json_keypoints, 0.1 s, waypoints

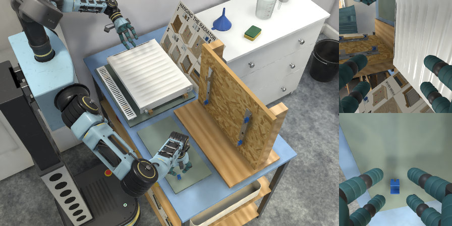R 363 -351 65, 0 1 -100, 97 -24 0, 26, tips 18 -21 131, 19 21 131, -19 21 131, -19 -21 131. L 482 305 221, 8 -90 -44, -4 44 -90, 64, tips 19 40 131, 19 -40 131, -19 -40 131, -19 40 131. Base. Camera 3 -956 1415, 28 52 -80, 87 -50 -2
{"right": {"points": [363.0, -351.6, 185.1, 340.6, -345.4, 65.1, 385.7, -356.5, 65.1], "thumb": [18.5, -21.3, 130.8], "index": [18.6, 21.4, 131.0], "middle": [-18.6, 21.4, 130.8], "ring": [-18.6, -20.7, 130.8]}, "left": {"points": [472.6, 412.1, 273.8, 480.4, 322.9, 183.7, 483.5, 286.3, 258.9], "thumb": [18.6, 40.0, 131.1], "index": [18.6, -39.9, 131.4], "middle": [-18.6, -39.8, 131.4], "ring": [-18.6, 39.8, 131.4]}, "base": [0.0, 0.0, 0.000]}

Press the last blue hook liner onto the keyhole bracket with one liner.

{"right": {"points": [362.6, -351.8, 162.9, 340.1, -346.9, 42.9, 384.3, -357.7, 42.9], "thumb": [18.5, -20.8, 130.8], "index": [18.6, 21.4, 130.9], "middle": [-18.6, 20.6, 130.7]}, "left": {"points": [473.2, 411.8, 274.1, 481.5, 323.2, 183.4, 483.6, 286.1, 258.5], "index": [18.6, -40.1, 131.4], "middle": [-18.6, -40.1, 131.4], "ring": [-18.6, 40.0, 131.4]}, "base": [0.1, 0.3, 0.000]}
